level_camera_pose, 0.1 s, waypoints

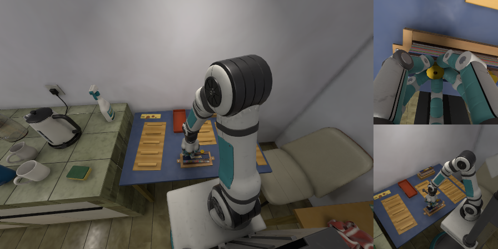R 21 762 401, 0 100 0, 79 0 -61, 19, tips 0 -18 146, 17 -7 147, 12 12 147, -8 15 146, -17 -3 147. Base. Camera 844, 0 77 64, 100 0 0
R505690350500600500579500439019t500500500i500500500m500500500r500500500l500500500 B500500500

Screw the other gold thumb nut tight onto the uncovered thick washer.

R505691350500600500561500421004t500508496i489506493m487495494r503490495l515497493
